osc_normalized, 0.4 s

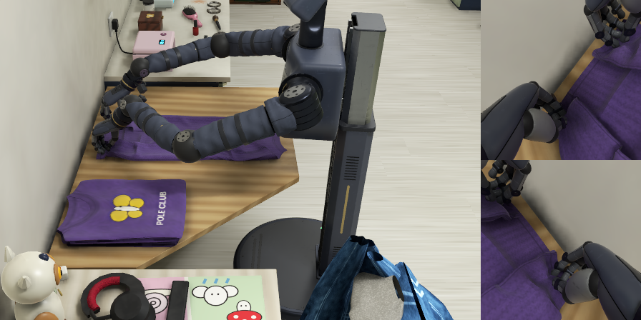R 728 -165 738, 7 -3 -100, 89 44 5, 0, tips 18 44 122, 26 57 125, 3 59 125, -13 53 122, -28 55 109. L 700 21 738, 6 4 -100, -97 24 -4, 0, tips 15 -47 121, 19 -60 126, 4 -56 124, -12 -53 122, -28 -55 109. Base. Camera 123 1641 1859, 6 -82 -57, -100 -9 2

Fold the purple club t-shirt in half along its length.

[-0.006, 0.000, 0.040, 0.000, 0.000, 0.000, 1.00, 0.000, 0.000, 0.000, 0.000, 0.000, 0.000, 0.002, -0.009, -0.004, 0.000, 0.000, 0.000, 0.000, 0.000, 0.000, -0.009, 0.001, 0.037, 0.000, 0.000, 0.000, 1.00, -0.002, -0.002, -0.006, 0.000, 0.000, 0.000, 0.000, 0.000, 0.000, 0.000, 0.006, 0.000, 0.000, 0.000, 0.000, 0.000, 0.000, 0.000]
